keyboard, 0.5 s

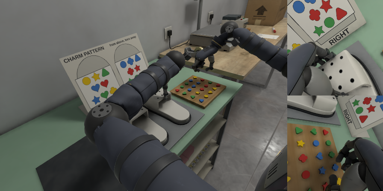R 267 403 735, -1 100 0, -100 -1 -6, 16, tips 17 25 106, 17 69 107, 6 43 74, -10 40 66, -21 39 60. L 25 410 589, 2 100 7, 67 4 -74, 80, tips 14 -1 125, 21 -97 127, 4 -94 126, -13 -94 121, -28 -96 107. Camera 491, -6 58 81, 100 10 0

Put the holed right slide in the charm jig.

L> a1 f4 w1 k1 x15
